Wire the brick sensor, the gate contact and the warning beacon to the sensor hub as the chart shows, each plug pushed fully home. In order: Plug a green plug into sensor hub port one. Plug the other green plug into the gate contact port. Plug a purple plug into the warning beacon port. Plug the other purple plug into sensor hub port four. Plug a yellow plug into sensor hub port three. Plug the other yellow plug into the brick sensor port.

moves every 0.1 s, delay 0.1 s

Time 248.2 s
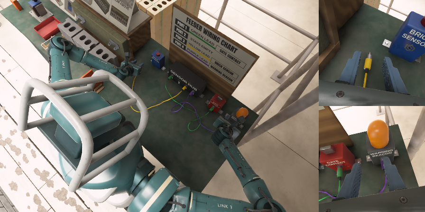C567 R589729328551565556574499433037e576663231 L471754430538556574589499455038e391678393

L504524508
L503519506e513508502
L502514503e511504502
L501509502e506503501
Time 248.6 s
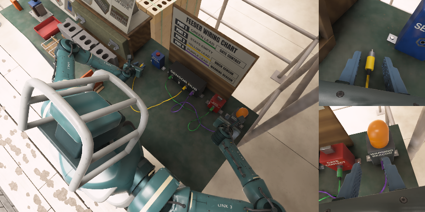C567 R589729328551565556574499433037e576663231 L473764433538556574589500454038e397682394

hold
L500501500
L500500500500500500462
hold
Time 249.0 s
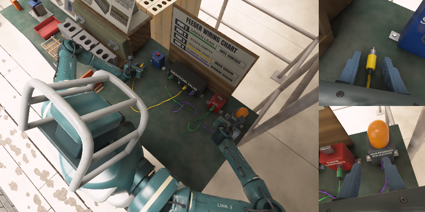C567 R589729328551565556574499433037e576663231 L473765434538556574589499454038e397682394

hold
hold
hold
hold
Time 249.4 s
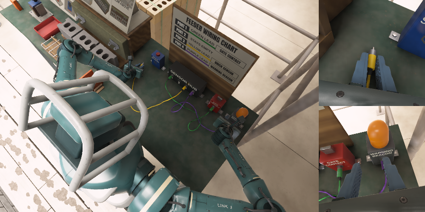C567 R589729328551565556574499433037e576663231 L473765434538556574589499454014e397682394

hold
hold
L499493498
L498486495500501500500
L501478487500506500500
